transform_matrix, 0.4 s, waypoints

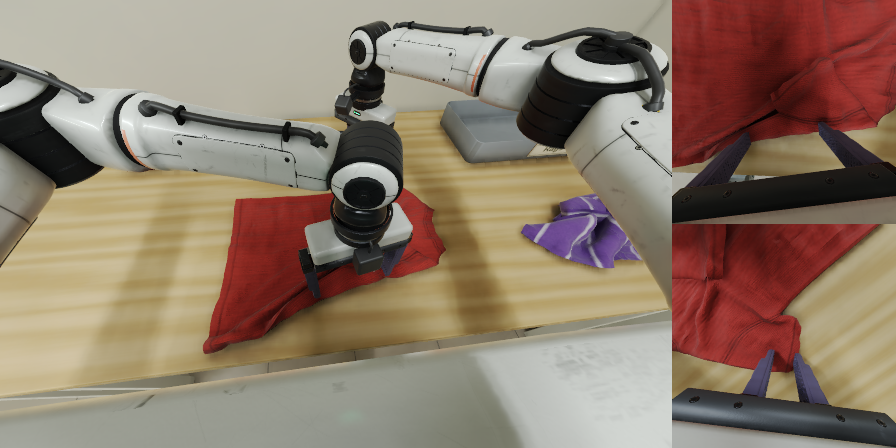R 607 -125 29, 0 0 -100, 76 66 0, 36. L 299 -57 34, 0 -1 -100, 19 -98 1, 125. Base. Head -7 54. Camera 142 -9 429, 58 -7 -81, -12 -99 0
right matrix: -0.655 0.756 0.000 0.607 0.756 0.655 0.001 -0.125 0.001 0.001 -1.000 0.029; gripper: 0.036
left matrix: 0.981 0.192 0.003 0.299 0.193 -0.981 -0.005 -0.057 0.002 0.006 -1.000 0.034; gripper: 0.125
base: 0.000 0.000 0.000
head: -0.120 0.949

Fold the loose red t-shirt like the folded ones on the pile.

right matrix: -0.655 0.756 0.000 0.605 0.756 0.655 0.001 -0.124 0.001 0.001 -1.000 0.014
left matrix: 0.981 0.193 0.004 0.299 0.193 -0.981 -0.005 -0.057 0.002 0.006 -1.000 0.017
head: -0.117 0.948
